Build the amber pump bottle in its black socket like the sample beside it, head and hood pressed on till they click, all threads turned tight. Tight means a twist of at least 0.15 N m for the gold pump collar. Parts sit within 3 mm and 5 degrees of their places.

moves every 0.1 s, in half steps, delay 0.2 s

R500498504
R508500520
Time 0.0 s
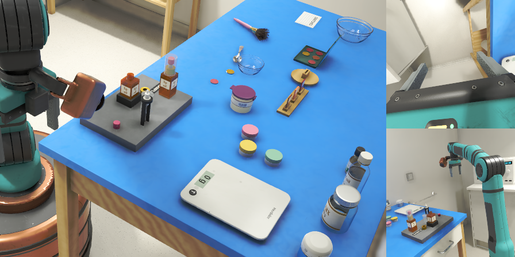C538 R445652421500600500556500583110

R524504546
R540508576
R555512601
R560516613
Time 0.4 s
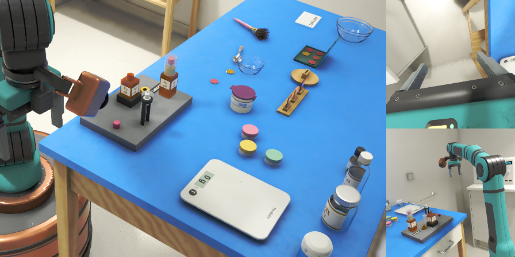C538 R447652423500600500557500582110

R565516617
R565518617
R565516617
R564518619
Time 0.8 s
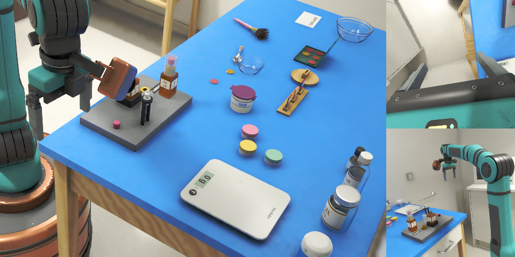C538 R458656444499600500556500583110

R566516618501500498478
R565516620
R566516618501500498460
R564518619501500498472
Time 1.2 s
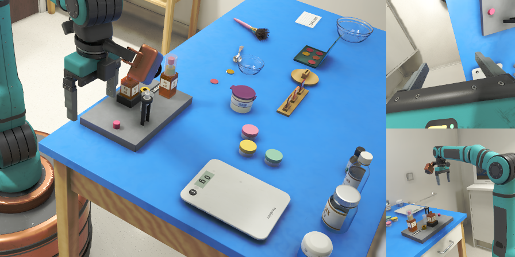C538 R469659464499600500556501583093

R565518617501500498470
R565516617
R566516618501500498492
R565518615
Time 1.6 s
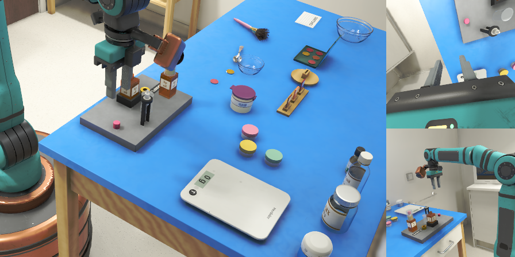C538 R480662484500600500556501583037

R561520611
R553524596
R540528576
R527524549
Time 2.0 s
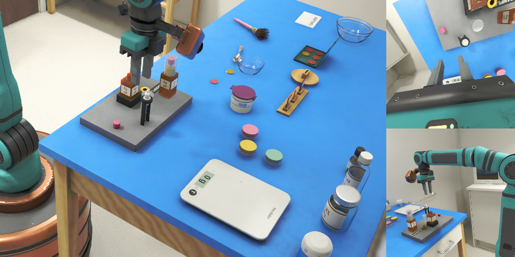C538 R491666504500600499556501583031

hold
hold
R499498502
hold
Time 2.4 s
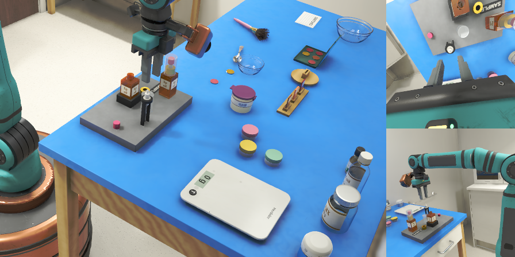C538 R496670512500600500556500583031

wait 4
R497496501
hold
hold
hold
R495520502
R491542504
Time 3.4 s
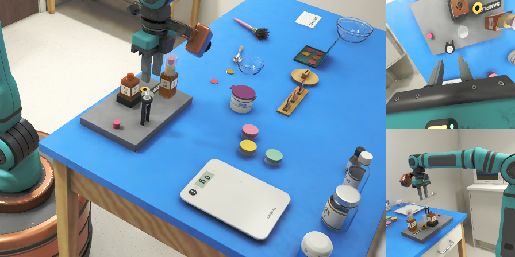C538 R496670512500600500556500583031

R491560504
R491566504
R494558504
R496544503
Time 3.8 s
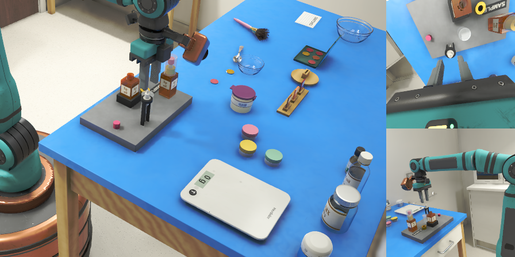C538 R495677513500600500556500583031

R497524501500500500500
hold
hold
R497498501500500500469
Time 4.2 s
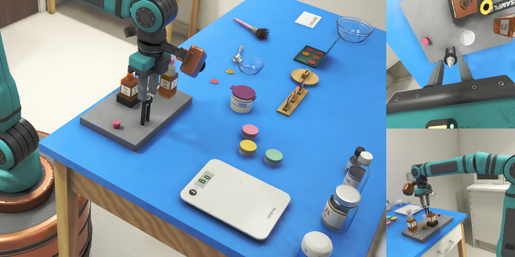C538 R494684513500600500556500583031

hold
hold
hold
hold
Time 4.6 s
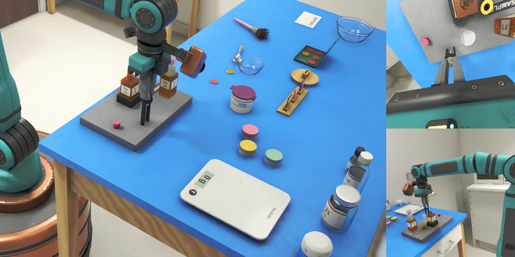C538 R494685513500600500556500583011

hold
R499466502
R499434502
R499400502
R496382503
R492380512
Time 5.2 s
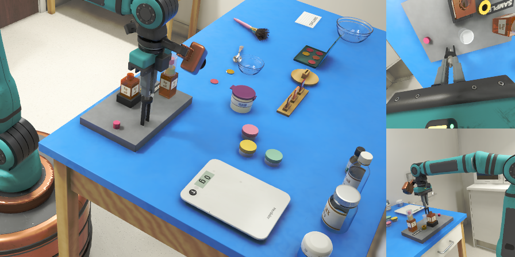C538 R494680513500600500556500583011

R484388528
R469418554
R455448581
R446482596
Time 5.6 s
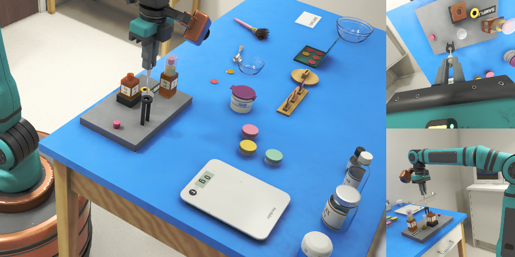C538 R493661514500600500556500583011

R445508598
R457530577
R471540550
R485530526
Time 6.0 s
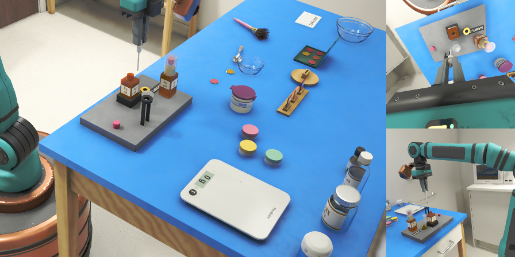C538 R485655529500600500556501583011

hold
R496502504
hold
hold
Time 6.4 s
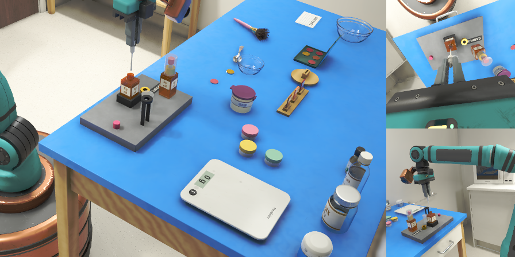C538 R482661535500600500556500583011

R499522502
R499544502
R499564502
R498572499
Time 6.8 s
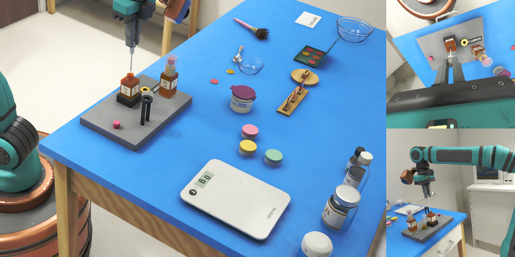C538 R481661535500600500556500583011

R498574499
R497572501
R497558501
R497544501
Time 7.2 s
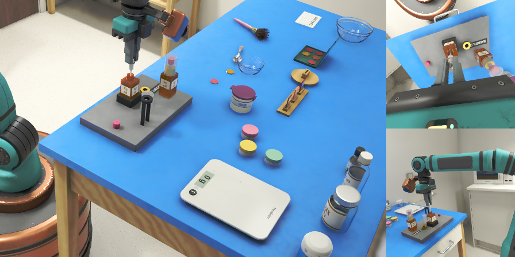C538 R482674535499600500556500583011

R497524501
hold
hold
hold
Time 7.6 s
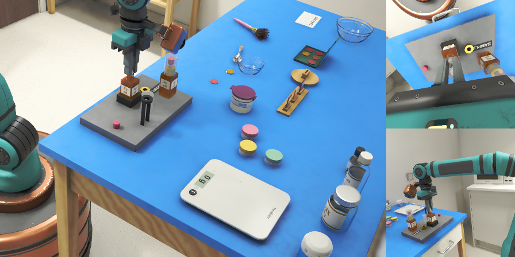C538 R481683535500600500556500583011

R499498502500500500520
hold
hold
hold
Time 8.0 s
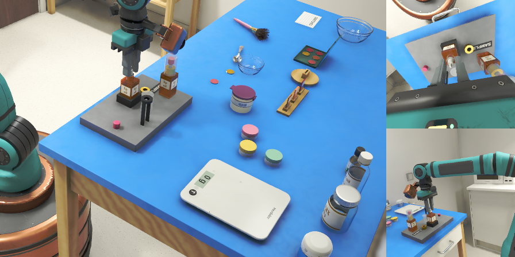C538 R481683535500600500556500583030

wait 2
R499474502500488500500
R503450504498472499500
R513444515499448497500
R527458527499426497507
R538490537501406498500
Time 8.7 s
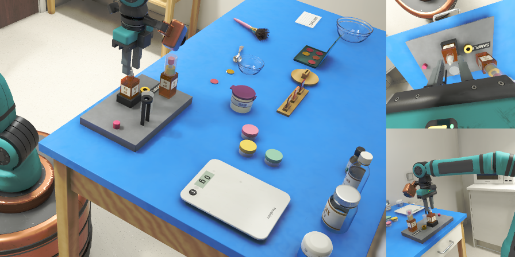C538 R482679536500600500551500586031

R540520540501392498513
R536548536501382498500
R526562529502380496500
R517572520502380496500
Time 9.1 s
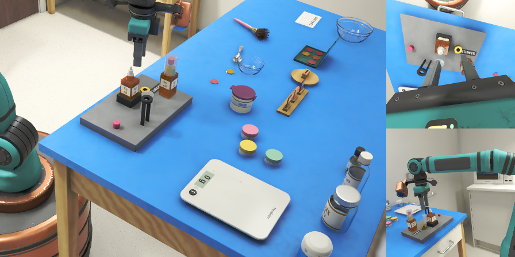C538 R487676541501600500502500600045

R510576512502386496500
R505572507501404498500
R503560504501428498500
R501538503502458501500
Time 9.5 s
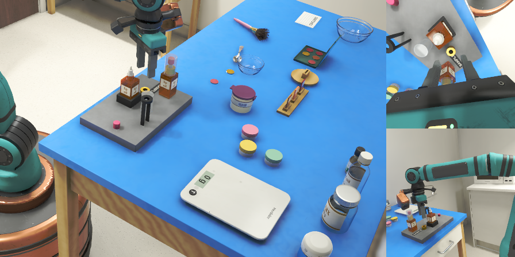C538 R491686545502600501443500582045

R499516502
hold
hold
hold
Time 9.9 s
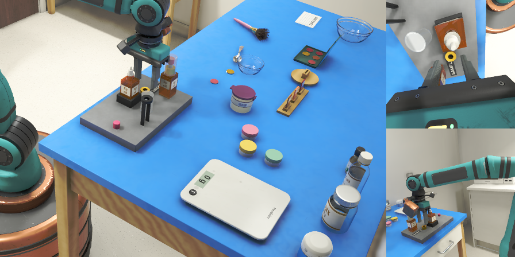C538 R492696545501600503415500552045

R497518501
R497536501
R497546501
R497538501499500497500
R497524501
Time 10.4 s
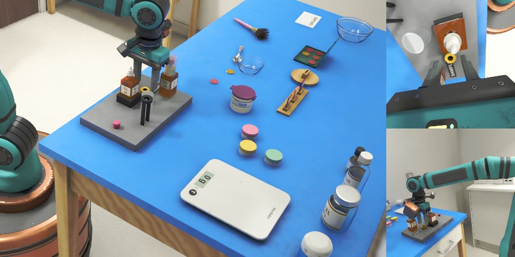C538 R492699545501600503415499552045

hold
R497502501500500500500
R498498499500500500471
hold
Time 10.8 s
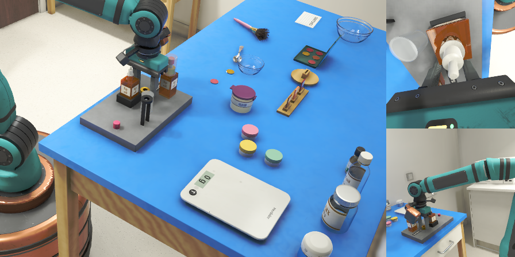C538 R492704545502600503415500552045

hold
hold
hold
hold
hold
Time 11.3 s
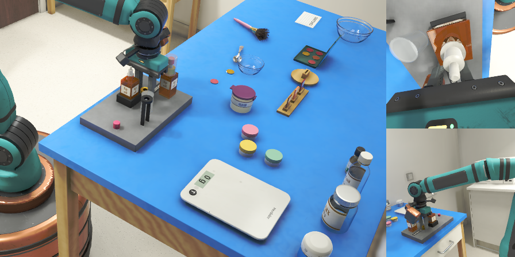C538 R492704545502600503415500552026

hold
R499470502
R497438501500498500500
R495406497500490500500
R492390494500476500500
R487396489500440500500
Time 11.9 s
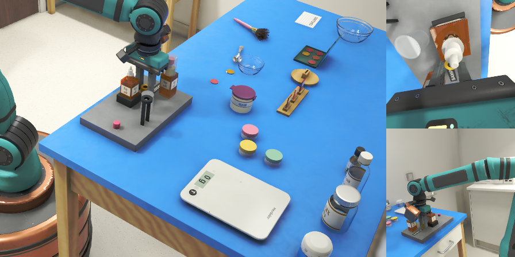C538 R492701545502600503415500552026

R484410487500404500500
R479428483500380500500
R477440479499372502500
R472448475499372502500
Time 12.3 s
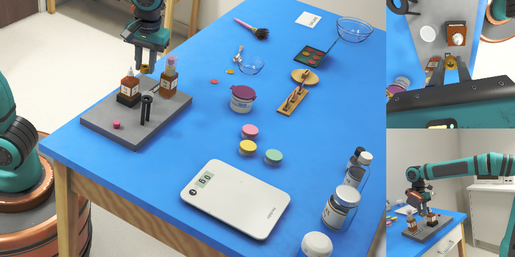C538 R490683544501600504403500524026

R470454471497374501500
R466464470498384499500
R465474471498398499500
R473486478499432502500
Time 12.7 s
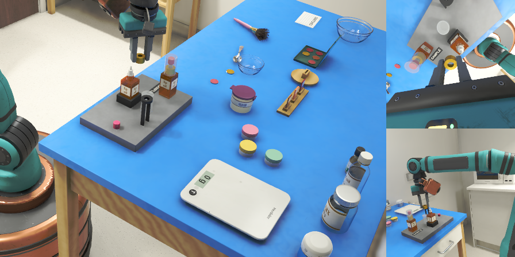C538 R486674540498600504413500450026

R486494488499464502500
hold
hold
hold
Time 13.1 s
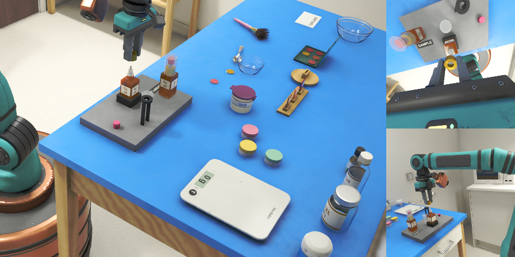C538 R482671535497600502445500416026

R496524503
R496550503
R496560503
R497552501498508499500
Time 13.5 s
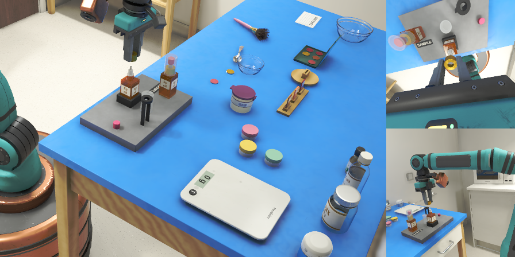C538 R482671535497600502446500416026

R497536501498546499500
R497522501500590500500
R497512501501624498500
R498508499501636498500
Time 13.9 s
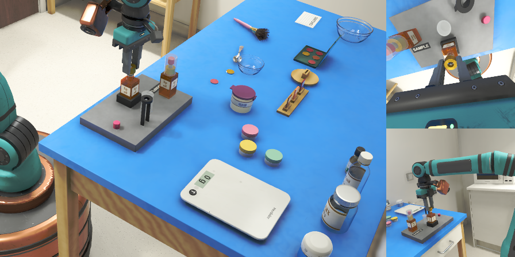C538 R481681535497600502440500420026

R497508501501638498500
R497508501500638500500
R497506501500636500500
R497502501501634498500
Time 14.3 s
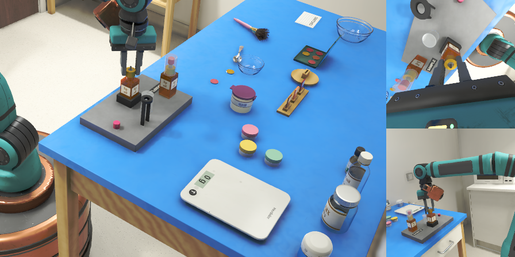C538 R481683535500600503401500484026

R497500501501634498500
R497500501501634498500
R499500502500632500500
R499500502500632500500
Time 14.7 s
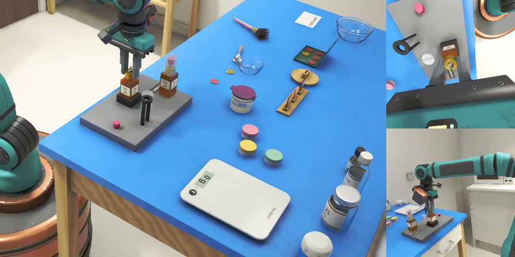C538 R481684535502600503421500561026

R499500502500632500500
R497500501500632500500
R497500501498632499500
R497500501498634499500
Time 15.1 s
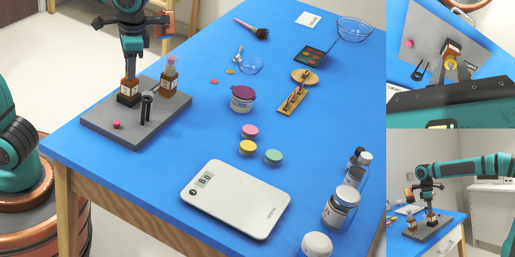C538 R481684535503600501488500599026

R499500502498634499500
R499500502500632500500
R499500502500632500500
R499500502500632500500
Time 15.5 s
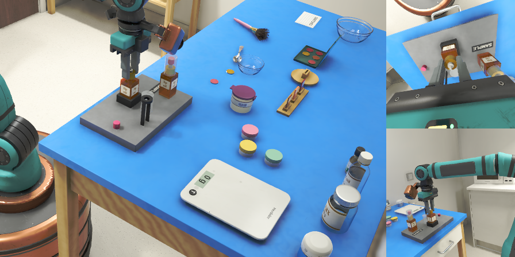C538 R481685535503600498563500578026

R497500501500632500500
R497500501500634500500
R497500501500636500500
R497500501499638502500
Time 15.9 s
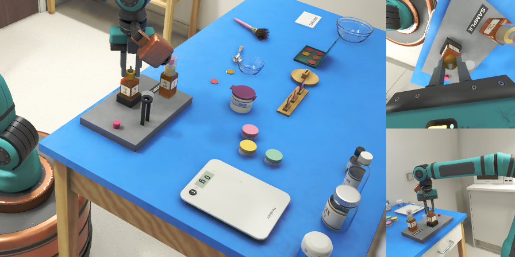C538 R481685535501600497598500520026

R499500502499638502500
R499500502500638500500
R497500501500638500500
R497500501500632500500
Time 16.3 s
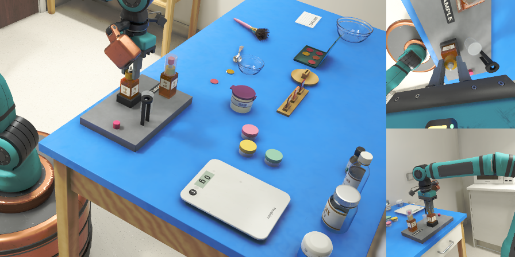C538 R481685535498600498575500434026

R497500501500594500500
hold
hold
hold
